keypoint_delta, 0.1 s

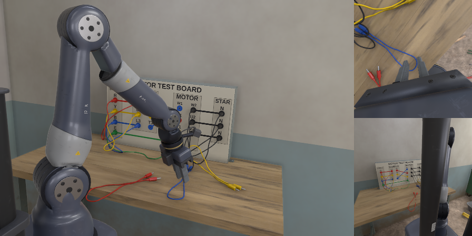R 41 422 867, 28 94 21, 60 0 -80, 24. Base. Camera 503, 1 25 97, 100 -5 0

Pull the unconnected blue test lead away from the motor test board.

R497504497501500499501500499 B500500500
